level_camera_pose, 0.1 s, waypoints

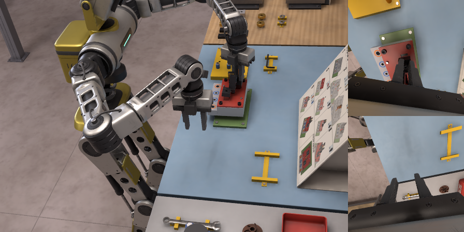R -48 938 1046, 0 100 0, 98 0 -21, 40. L 112 1016 1375, 0 100 0, 79 0 -61, 12. Base. Camera 2017, -8 65 76, 99 12 0
R488735512500600500598500479040 L528754594500600500579500439012 B500500500

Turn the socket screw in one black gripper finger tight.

R488734512 L529754593500600501518500402000
